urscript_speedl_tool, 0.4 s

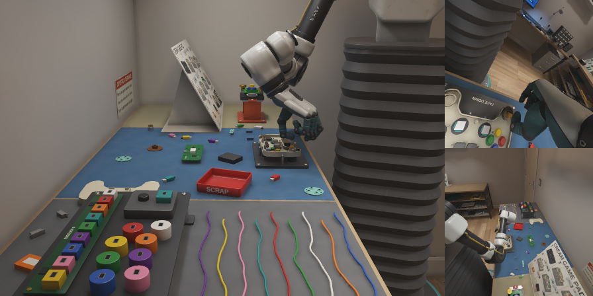R 190 310 997, 0 100 1, 97 0 -24, 11, tips 18 29 107, 17 66 108, 7 43 74, -10 40 66, -21 39 60. Base. Camera 372, 0 31 95, 100 0 0

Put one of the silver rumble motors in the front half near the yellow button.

speedl(in_tool([0.011, -0.001, -0.004, 0.00, -0.01, 0.00]), a=5)
rq_move(226)
set_thumb([0.000, 0.000, 0.000])
set_index([0.000, 0.000, 0.000])
set_middle([0.000, 0.000, 0.000])
set_ring([0.000, 0.000, 0.000])
set_little([0.000, 0.000, 0.000])
set_base([-0.072, -0.022, 0.305])
